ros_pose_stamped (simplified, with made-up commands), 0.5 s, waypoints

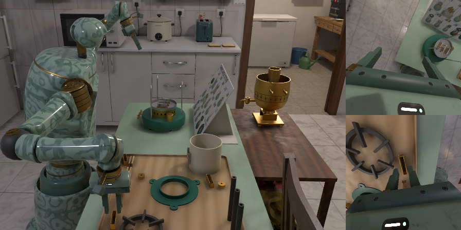R 239 -635 59, 0 0 -100, -99 12 0, 26. L 415 342 346, 42 0 -91, -1 -100 0, 110. Base. Camera 270 -1410 705, 17 90 -41, 98 -19 1
right_pose: {position: {x: 0.2394, y: -0.6351, z: 0.0587}, orientation: {x: -0.664, y: 0.748, z: -0.001, w: 0.002}}
right_gripper: {position: 0.0255}
left_pose: {position: {x: 0.4146, y: 0.3416, z: 0.3463}, orientation: {x: 0.976, y: -0.005, z: 0.216, w: 0.000}}
left_gripper: {position: 0.1100}
base: {forward: 0.0000, left: 0.0000, turn_left: 0.000}

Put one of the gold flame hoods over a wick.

right_pose: {position: {x: 0.2394, y: -0.6363, z: 0.0235}, orientation: {x: -0.664, y: 0.748, z: -0.001, w: 0.002}}
left_pose: {position: {x: 0.4148, y: 0.3417, z: 0.3462}, orientation: {x: 0.976, y: -0.005, z: 0.216, w: 0.000}}
